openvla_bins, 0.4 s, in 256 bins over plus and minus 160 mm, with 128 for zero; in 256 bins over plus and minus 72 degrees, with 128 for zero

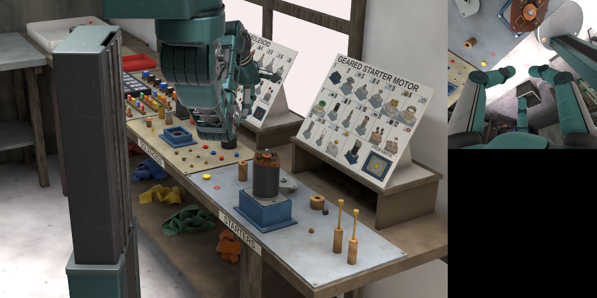R 39 -95 1841, -11 93 34, -66 19 -73, 54, tips 0 -22 153, 18 10 153, -54 31 153. Base. Camera 951, 0 -92 -40

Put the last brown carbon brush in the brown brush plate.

128 141 134 128 128 128 93 128 128 128 128 128 128 128 128 128 128 128 128
